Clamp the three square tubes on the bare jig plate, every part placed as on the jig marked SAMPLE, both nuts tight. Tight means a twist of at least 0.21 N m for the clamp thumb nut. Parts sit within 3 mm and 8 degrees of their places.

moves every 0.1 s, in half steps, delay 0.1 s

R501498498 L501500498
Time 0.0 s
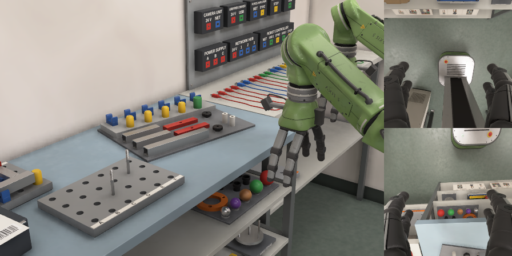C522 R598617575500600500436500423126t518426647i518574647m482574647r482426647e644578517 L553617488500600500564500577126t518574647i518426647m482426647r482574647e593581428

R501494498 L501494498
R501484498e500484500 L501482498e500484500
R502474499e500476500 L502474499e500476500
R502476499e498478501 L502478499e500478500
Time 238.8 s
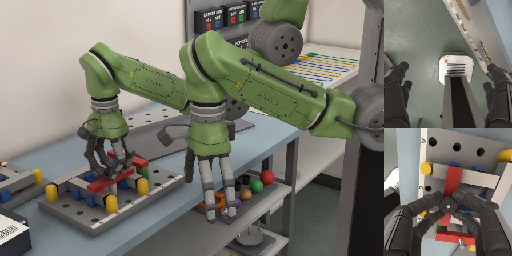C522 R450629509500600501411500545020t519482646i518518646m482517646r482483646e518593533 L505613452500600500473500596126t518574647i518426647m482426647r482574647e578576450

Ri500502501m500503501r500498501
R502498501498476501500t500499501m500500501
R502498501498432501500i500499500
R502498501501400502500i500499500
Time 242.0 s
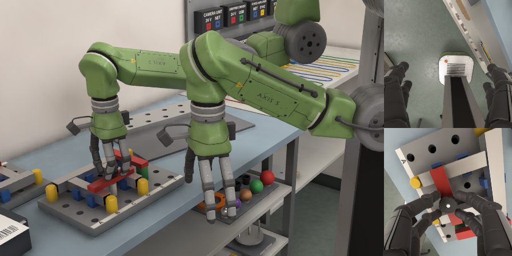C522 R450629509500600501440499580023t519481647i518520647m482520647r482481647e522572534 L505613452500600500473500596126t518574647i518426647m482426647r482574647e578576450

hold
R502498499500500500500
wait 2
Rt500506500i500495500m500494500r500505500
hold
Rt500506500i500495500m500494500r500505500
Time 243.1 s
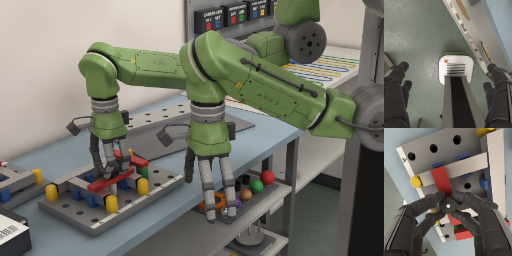C522 R450629509500600501451499587007t519489645i518512646m482511646r482490645e522573534 L505613452500600500473500596126t518574647i518426647m482426647r482574647e578576450

R502498501500612500500t499505498m500492496r500506497
R502498499501612502500t499507497i500491496m500491496r500508497
R502498499501612502500
R502498499500612500500i500490496r500509497
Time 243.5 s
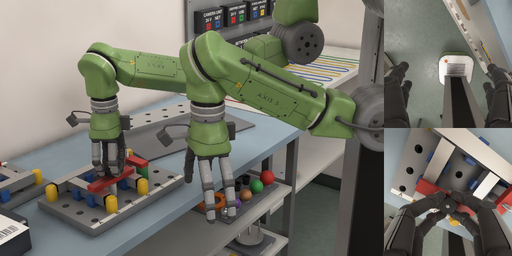C522 R450629509500600501530499595006t519489646i518512646m482510645r482490645e522577534 L505613452500600500473500596126t518574647i518426647m482426647r482574647e578576450

R502498501500610500500
R502498501500610500500t500506498i500491497r500508497
R502498499500612500500i500492497m500492497r500507497
R502498501500612500500t500505498i500493497m500493497
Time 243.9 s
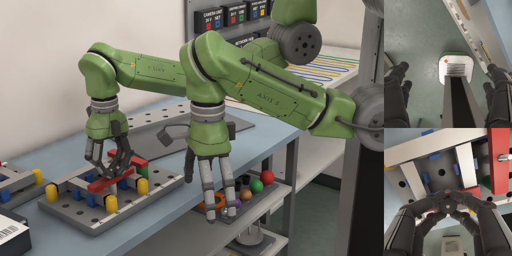C522 R450629509500600500591500542006t519489646i518511646m482510645r482490645e521581534 L505613452500600500473500596126t518574647i518426647m482426647r482574647e578576450

R502498501500610500500i500494497m500494498r500505498
R502498501499612498500t499503499i500496499m500497499r500504499
R502498501499612498500t499502499i500497499r500503499
R502498501502610499500m500498499r500502499
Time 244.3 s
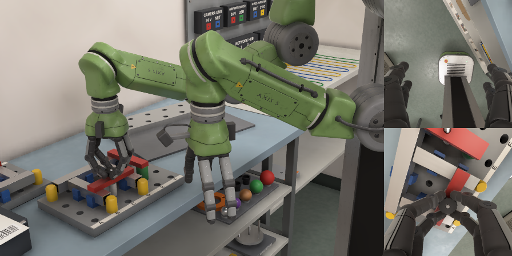C522 R450629509500600499592499461007t519489646i518512646m482511646r482489645e521584534 L505613452500600500473500596126t518574647i518426647m482426647r482574647e578576450

R504498501502610499500t500502499i500498499
R502498501500612500500m500498500r500501500
R502498501500612500500t500503499i500497499m500497499r500503499
R504498501500610500500t500504499i500495498m500495498r500505498
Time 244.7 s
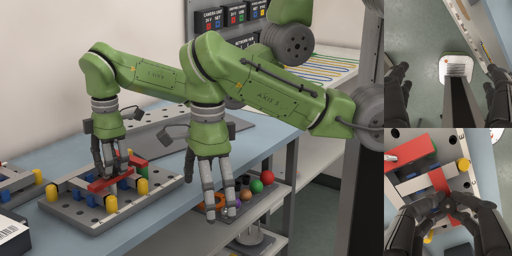C522 R450629509500600499534500406008t519489646i518513646m482512646r482489646e520588534 L505613452500600500473500596126t518574647i518426647m482426647r482574647e578576450

R504500499500612500500i500494498m500494498
R504498499500612500500i500495498m500495498r500504499
R504498501500610500500t499502499i500497499m500497499r500502499
R504498499500610500500t499501500i500498500m500498500r500501500
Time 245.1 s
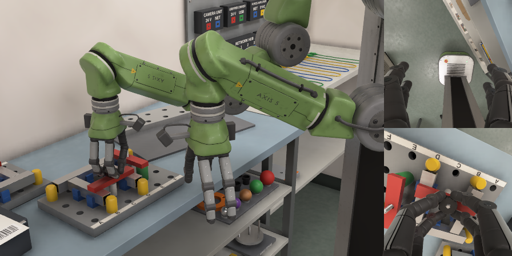C522 R450629509499600500454500411007t519489646i518512646m482511646r482489645e520591533 L505613452500600500473500596126t518574647i518426647m482426647r482574647e578576450

R502498499500612500500i500499500m500499500
R502498499500612500500t500501500m500499500r500499500
R502500499500610500500t500500499i500499499
R502500499500610500500m500500499
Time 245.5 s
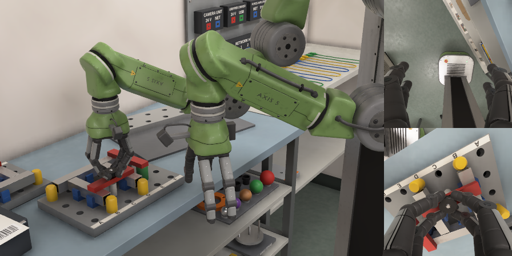C522 R450629509499600501403500474008t519489647i518513646m482512646r482489646e518593533 L505613452500600500473500596126t518574647i518426647m482426647r482574647e578576450

R502498501500612500500i500500499
R502498501500588500500t500502500i500498499m500498499r500501500
R502498499501542502500t500505499i500493498m500492498r500506498
Rt500509496i500487495m500487495r500512495
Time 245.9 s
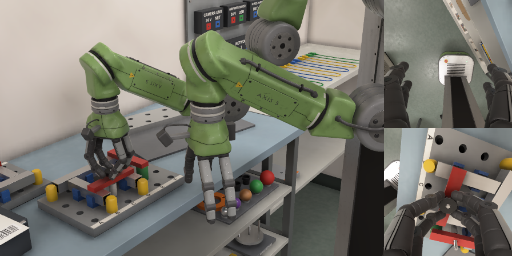C522 R450629509500600501409500542008t519488646i518513646m482512646r482489645e518594533 L505613452500600500473500596126t518574647i518426647m482426647r482574647e578576450

R504498501500500500500t500507497i500490496m500490496r500510496
R502498499t499504499i500494498m500494498r500506498
Rt499502499i500495498m500496498r500503499
Rt499501500i500498500m500498500r500501500e507484502
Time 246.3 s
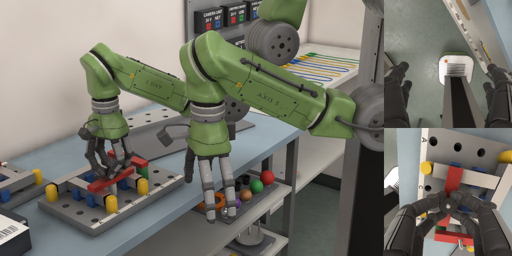C522 R450629509500600501410499543006t519490646i518511646m482511646r482490645e518594532 L505613452500600500473500596126t518574647i518426647m482426647r482574647e578576450

Ri500498499m500498499
Rr500502499
Rt500501499i500498499m500498499r500501499
Rt500500499i500499500m500499500r500501500
Rt500499500i500501500m500501500r500499500
Rt500498500i500502500m500502500r500498500
Rt500498500i500503500m500503500r500498500
Rt500497500i500503500m500503500r500497500
Rt500494500i500506500m500506500r500493500
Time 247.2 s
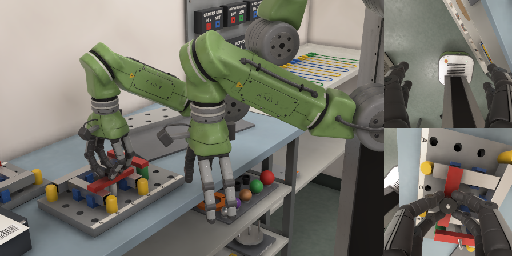C522 R450629509500600501410499543013t519486646i518515646m482514646r482487646e518594532 L505613452500600500473500596126t518574647i518426647m482426647r482574647e578576450

Ri500506500m500506500r500492500
Ri500504500m500504500r500493501
Ri500501500r500498501
R502498501500474500500t500499501
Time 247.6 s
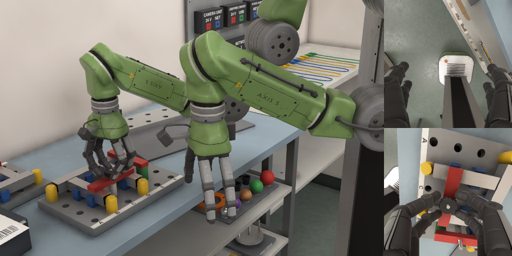C522 R450629509500600501410499543023t519481646i518520646m482519646r482480646e518594532 L505613452500600500473500596126t518574647i518426647m482426647r482574647e578576450

R502498501500426500500
R502500501498394501500
R502498501498384501500
R502498501500382500500
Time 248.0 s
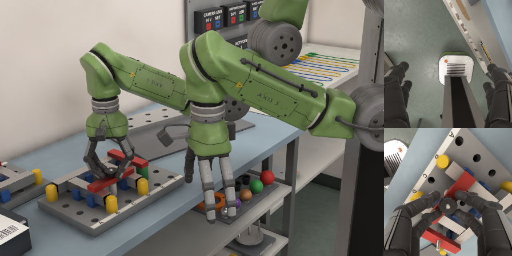C522 R450629509499600500403499477023t519480647i518520646m482519646r482481646e519593533 L505613452500600500473500596126t518574647i518426647m482426647r482574647e578576450

R502498499500380500500
R502498499500380500500
R502498501500382500500
R502498499500382500500
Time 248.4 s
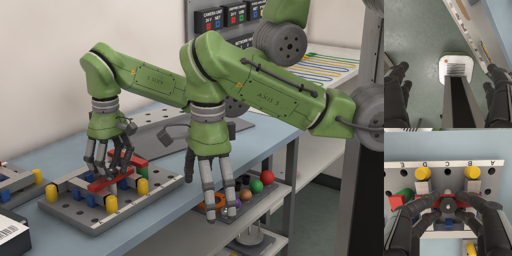C522 R450629509500600500457500410023t519480647i518520646m482519646r482481646e519591533 L505613452500600500473500596126t518574647i518426647m482426647r482574647e578576450

R502500499500382500500
R502500501498380501500
R502498501498380501500
R502498499500382500500
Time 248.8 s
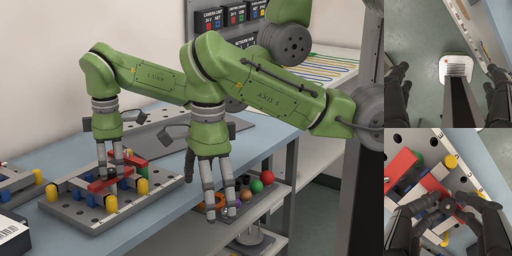C522 R450629509500600499543499410023t519480647i518520646m482519646r482481646e520588534 L505613452500600500473500596126t518574647i518426647m482426647r482574647e578576450

R502498499501382502500
R502498499500380500500
R502498501500382500500
R502498501498382501500
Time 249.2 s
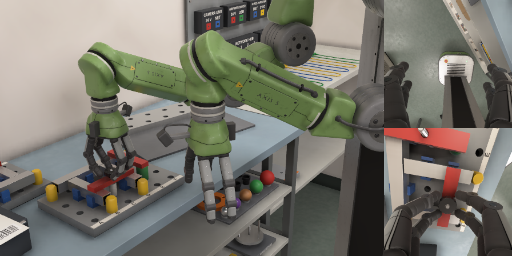C522 R450629509501600500597499476023t519480647i518520646m482519646r482481646e520584534 L505613452500600500473500596126t518574647i518426647m482426647r482574647e578576450

R501498502499382502500
R502500499501382502500
R502498499500382500500
R502498499500380500500
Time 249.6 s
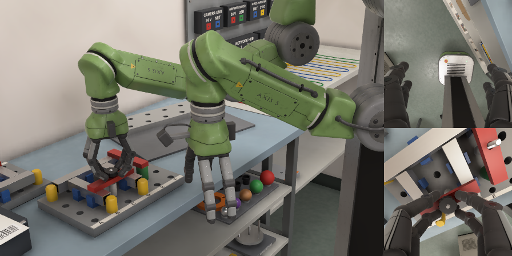C522 R450629509501600500581499559023t519480647i518520646m482519646r482481646e521581534 L505613452500600500473500596126t518574647i518426647m482426647r482574647e578576450

R502498501500380500500
R502500501500380500500
R502498501498382501500
R502498499498382501500
